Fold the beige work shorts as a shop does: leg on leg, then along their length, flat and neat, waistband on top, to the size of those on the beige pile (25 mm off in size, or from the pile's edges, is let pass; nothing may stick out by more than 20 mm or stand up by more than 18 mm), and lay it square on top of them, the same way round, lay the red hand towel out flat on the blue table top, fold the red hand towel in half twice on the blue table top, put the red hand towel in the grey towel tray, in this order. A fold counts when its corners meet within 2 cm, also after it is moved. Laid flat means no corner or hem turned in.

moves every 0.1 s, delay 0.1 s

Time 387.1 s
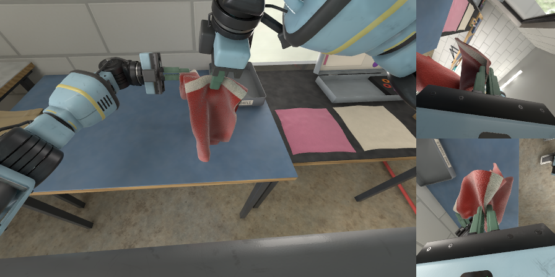C551 R502552334483594529502529404007e581530309 L484567370600500500500406535005e410566295 E496552

R500500499501500500500 L499480505518499500500
L500480504518499500500
L500480502518499501500
R500500500 L500480501518499501500
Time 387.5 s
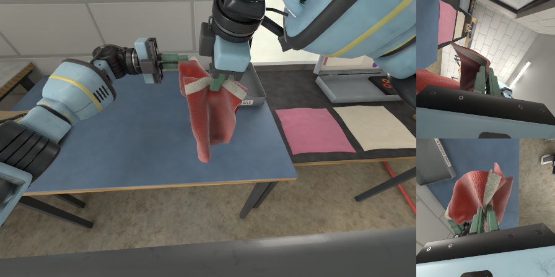C551 R502553334483594529503530405007e582530309 L484559372600500502500400509005e410563296 E496552

L500481501517499500500
L500481500517499500500
L500480499517499500500
L500480499517499501500
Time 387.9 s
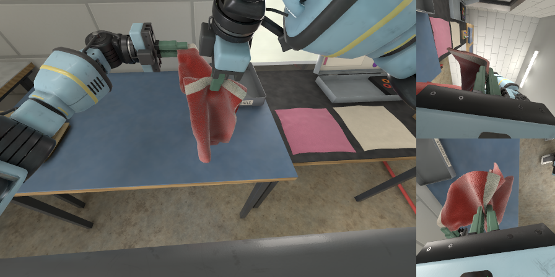C551 R502553334483594529503530405007e582530309 L484550373600500504501401484005e409561297 E496552

L500481499517499501500
L501481498517500501500
L501481498517500501500
L501481498517500500500
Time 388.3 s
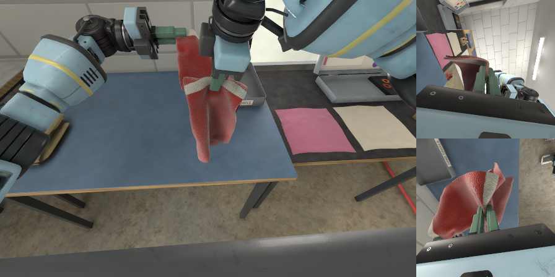C551 R502553334483594529503530405007e582530309 L484542372600501505502409459005e408558297 E496552

L501481497516499500500
L501482497516499501500
L500482497516500501500
L501482496515500500500
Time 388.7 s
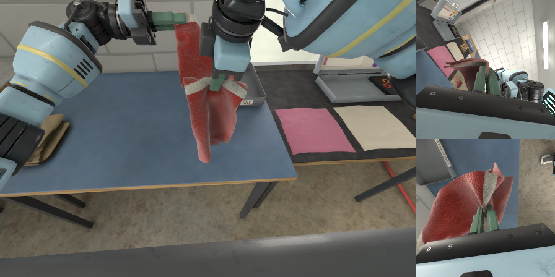C551 R502553334483594529503530405007e582530309 L485534371600500506504421439005e408556297 E496552

L502483496515500500500
L501485496515500501500
L501485495514500501500
L501485494514500501500
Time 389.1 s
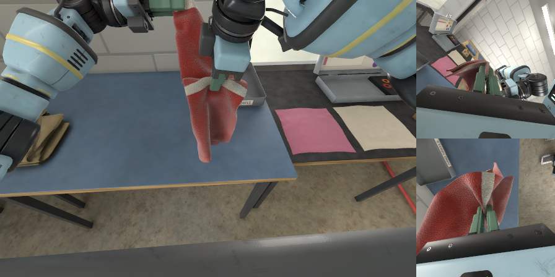C551 R502553334483594529503530405007e582530309 L485526369600500505504439421005e408553298 E496552

L501485493514500501500
L502486491513500500500
L502487490512500500500
L502488490512500500500
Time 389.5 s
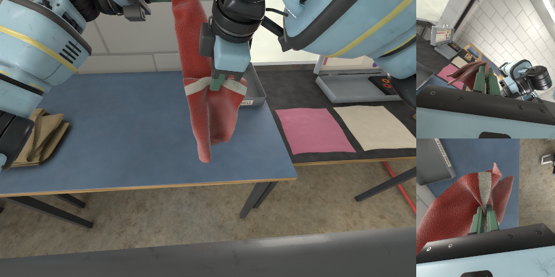C551 R502553334483594529503530405007e582530309 L486520366600500506505453412005e407552298 E496552

L502488491512500501500
L502489491511500501500
L501489491510500500500
L500494494507500500500
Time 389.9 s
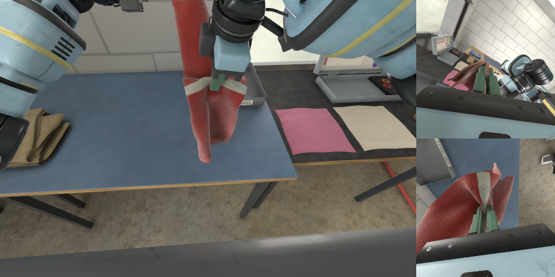C551 R502553334483594529503530405007e582530309 L487515362600500506505469405005e405551297 E496552

hold
hold
hold
hold
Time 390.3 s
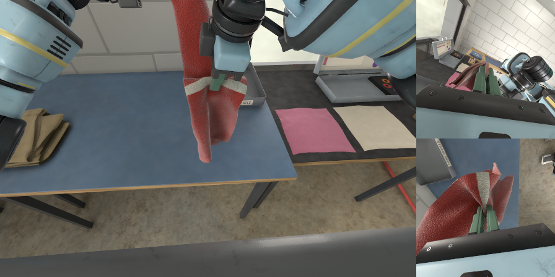C551 R502553334483594529503530405007e582530308 L487514361600500506505475403005e404552297 E496552

hold
hold
hold
R500500500500500500510 L500499500500501500500
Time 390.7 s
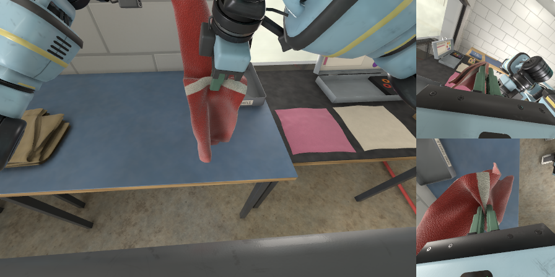C551 R502553334483594529503530405007e582530309 L487514361600500506505475403005e404552297 E496552

R500500500500498500518
hold
R500500499500500500510 L500500500
R500499499500500500500 L500499499
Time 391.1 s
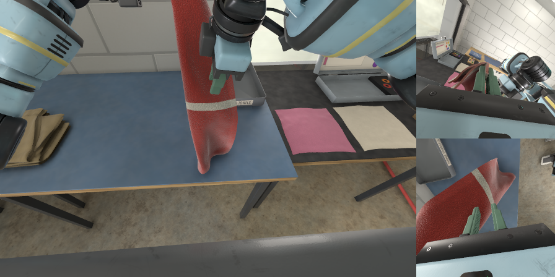C551 R502553334482594529504530405032e582530308 L487513361600500505505474403005e405551297 E496552

R500499499500500500512
L500498499
R501499499 L501498499501500500500
R502497499500499500503 L501498498
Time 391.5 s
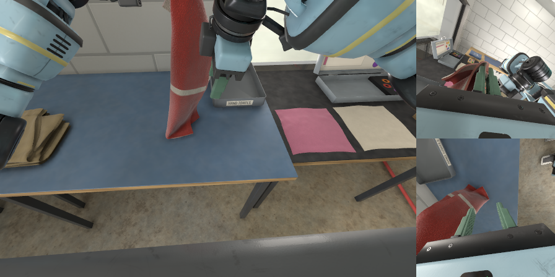C551 R502552333483594529504530405048e582530308 L487513361600500505505474403005e405551297 E496552

R502495498 L500498498502500500500
R504491496501497501500 L500497498
R507486493502494502500 L500497498502500499500
R510482492503491502500 L501496498502500499500
